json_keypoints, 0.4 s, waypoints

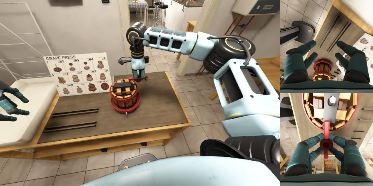R 515 -106 1099, 0 0 -100, 100 -4 0, 6, tips 19 -11 130, 19 12 130, -19 12 129, -19 -12 128. L 403 381 1150, 0 0 -100, 92 40 0, 50, tips 18 33 131, 19 -33 131, -19 -33 131, -19 33 130. Base. Camera 127 -17 1462, 60 -15 -79, -25 -97 0
{"right": {"points": [514.7, -105.5, 1218.8, 501.5, -105.4, 1098.8, 527.7, -106.4, 1098.8], "thumb": [19.1, -10.7, 130.4], "index": [18.6, 11.6, 130.4], "middle": [-18.6, 11.6, 129.1], "ring": [-18.6, -12.2, 128.5]}, "left": {"points": [402.6, 380.5, 1270.3, 435.0, 394.4, 1150.3, 370.8, 366.6, 1150.2], "thumb": [18.4, 33.2, 130.8], "index": [18.6, -33.0, 130.8], "middle": [-18.6, -32.7, 130.7], "ring": [-18.6, 32.8, 130.5]}, "base": [0.0, 0.0, 0.000]}

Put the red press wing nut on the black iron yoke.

{"right": {"points": [513.9, -50.0, 1235.5, 504.0, -51.6, 1115.5, 523.6, -47.5, 1115.5], "thumb": [18.8, 4.2, 123.4], "index": [18.6, -10.5, 118.6], "middle": [-18.6, -2.3, 122.4], "ring": [-18.6, 0.0, 123.1]}, "left": {"points": [402.3, 381.1, 1270.1, 434.9, 395.0, 1150.2, 370.3, 367.0, 1150.1], "thumb": [18.6, 33.0, 130.4], "index": [18.6, -33.6, 130.9], "middle": [-18.6, -33.3, 130.7], "ring": [-18.6, 32.9, 130.5]}, "base": [0.0, 0.1, 0.000]}
